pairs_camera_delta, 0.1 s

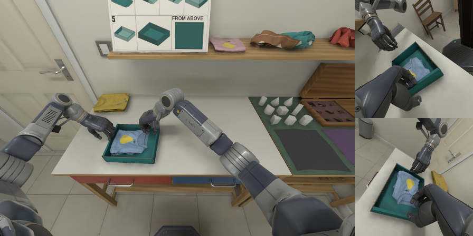R -125 66 655, 3 70 72, -96 -18 22, 21, tips 15 29 124, 21 65 125, 4 65 125, -12 65 122, -27 68 109. L -366 99 698, 0 69 72, -100 -3 3, 33, tips 14 -23 125, 21 -71 125, 4 -71 125, -13 -71 122, -27 -74 109. Base. Head 0 46. Camera 1445, 0 -69 -72

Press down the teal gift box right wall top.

R: grip=+1 thumb thumb_x=+0 thumb_y=+0 thumb_z=+0 index index_x=+0 index_y=+0 index_z=+0 middle middle_x=+0 middle_y=+0 middle_z=+0 ring ring_x=+0 ring_y=+0 ring_z=+0 little little_x=-1 little_y=+0 little_z=+0 | L: position x=+0 y=+3 z=+3 grip=+1 thumb thumb_x=+0 thumb_y=+0 thumb_z=+0 index index_x=+0 index_y=+0 index_z=+0 middle middle_x=+0 middle_y=+0 middle_z=+0 ring ring_x=+0 ring_y=+0 ring_z=+0 little little_x=+0 little_y=+0 little_z=+0 | base forward=+0 left=+0 turn_left=+0.0 | head pan=+0.0 tilt=-0.1
